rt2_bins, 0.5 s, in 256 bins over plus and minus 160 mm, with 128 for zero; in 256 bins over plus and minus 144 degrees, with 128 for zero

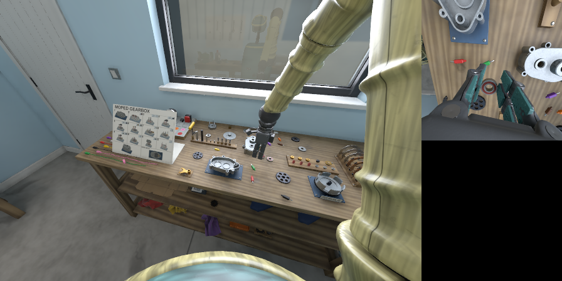R 644 -331 105, 0 -1 -100, 82 -57 0, 34. Base. Camera 135 -11 618, 78 -10 -62, -13 -99 0

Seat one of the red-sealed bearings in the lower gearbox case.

0 127 222 128 128 128 135 253 128 128 128
